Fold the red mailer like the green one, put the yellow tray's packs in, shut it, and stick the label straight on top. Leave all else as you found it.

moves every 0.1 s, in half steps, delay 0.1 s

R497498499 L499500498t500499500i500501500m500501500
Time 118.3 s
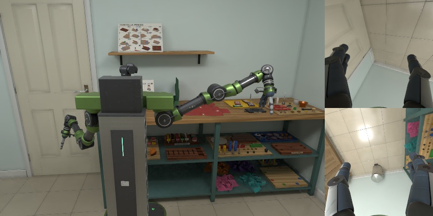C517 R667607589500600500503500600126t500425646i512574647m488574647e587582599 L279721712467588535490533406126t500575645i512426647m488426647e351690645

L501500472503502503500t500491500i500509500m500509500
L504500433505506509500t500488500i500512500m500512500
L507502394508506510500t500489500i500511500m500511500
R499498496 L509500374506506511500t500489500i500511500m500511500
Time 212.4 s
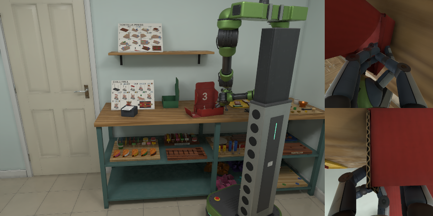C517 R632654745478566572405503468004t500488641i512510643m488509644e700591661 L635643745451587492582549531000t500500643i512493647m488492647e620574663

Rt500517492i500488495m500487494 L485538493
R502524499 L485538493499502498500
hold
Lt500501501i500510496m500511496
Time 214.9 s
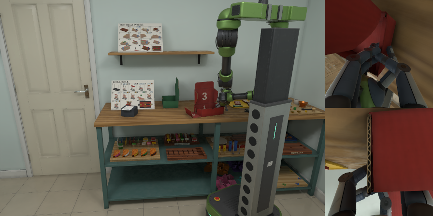C517 R633654745478567571405503468006t500487642i512511644m488510645e701591661 L635643745452587492582548531000t500500643i512495647m488495647e619575662

Rt500505498i500495498m500495498
hold
Rm500494498
Rt500506498i500494498
Rt500504498i500496498m500496498 L501496496503500501500
L505460490514504504500t500505501i500501498m500501498
Rt500503497 L504422480526512502500t500513502i500493499m500493499
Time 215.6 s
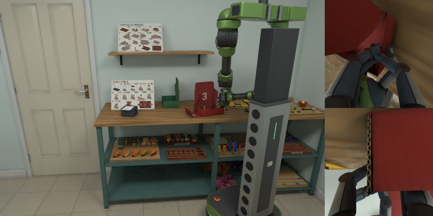C517 R633654745478567571405503468005t500487642i512511644m488510645e701591661 L634643745452587493582548531000t500500643i512495647m488495647e619575662

Ri500497498 L476408468526534491500t500518502i500488499m500488499
L441418457515558478500t500516502i500488500m500488500
Ri500497498m500497498 L409438451503578467500i500492501
L394454452498590463500
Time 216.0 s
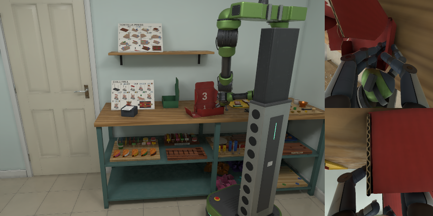C517 R633654745478567571405503468006t500487641i512510643m488509644e701591661 L632632742455589509587542525012t500515645i512486646m488486646e615582650

Rt500504499 L391464454496596465500
Ri500498499 L393472455500598470500
Rm500498499 L397480453514596478500
R501496497498500501500 L401488452527592486500
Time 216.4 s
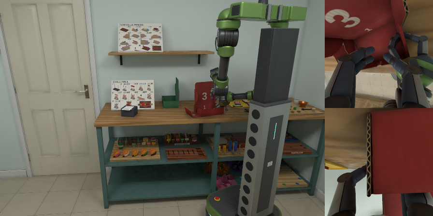C517 R632654745478567571405503468006t500487641i512510643m488510643e701591661 L616625735480595524594525479019t500519645i512483647m488482647e604587641

R503478490485498501500 L403496451542586498500
R505458485472498499500t500503499 L407502452550584510500
R508442480461496499500 L408506454552586522500
R510434480456494501500m500497499 L410506455549590532500
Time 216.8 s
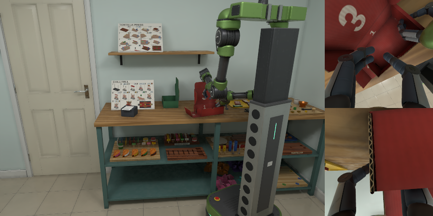C517 R633652744478571567406501467006t500487641i512511643m488510644e702591660 L601624729501589546576529442020t500519645i512483647m488482647e599589630

R508436480454494501500t500503500 L408508460542596541500
R510442486455492503500t500496503i500503502m500501501 L407510465535602545500
R508456493454492508500t500504500i500496500m500495499 L405514470525606546500
R507470502456490513500t500514494i500488496m500487495 L401516471515608542500
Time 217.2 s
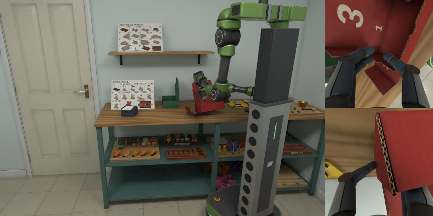C517 R634643741476585548407493465007t500487641i512512644m488511644e702591660 L587625723513576563534556425020t500519645i512483647m488482647e599591621

R506482511457490517500t500519490i500484493m500485493 L397520477507606532500
R505490515460488518500t500519491i500484493m500484493 L393522480499602522500
R504496518460488518500t500517492 L390524483501598510500
R504500518462488520500m500483493 L390528483508594506500
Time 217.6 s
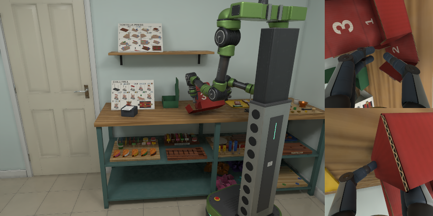C517 R635639742467591525410478463004t500489641i512510644m488510644e700591662 L572628719534576555479563425020t500519645i512483647m488482647e595590626

R505508513471492514500 L392534483521592505500
R505518507 L397546485535590509500
R503524501 L411570487544584512500
R503528497499500503500 L429596491548576515500
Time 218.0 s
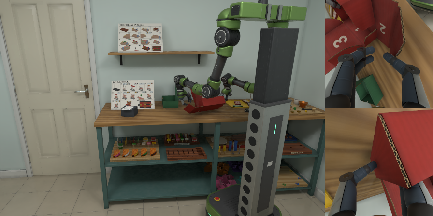C517 R635640744459591507414465464004t500489641i512510644m488510645e697591666 L555633717555574539445567450019t500519645i512483647m488482647e585587634

R501520497 L468618499538554512500
L502624506524532509500
L518594509
L519556506
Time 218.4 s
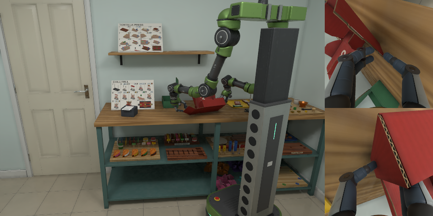C517 R635644744459591507414464464004t500489641i512509644m488510645e697591666 L547649716564569534431571487020t500519645i512482647m488482647e581586636

hold
L508510499501500502500i500503499
hold
Lt500500501i500505499
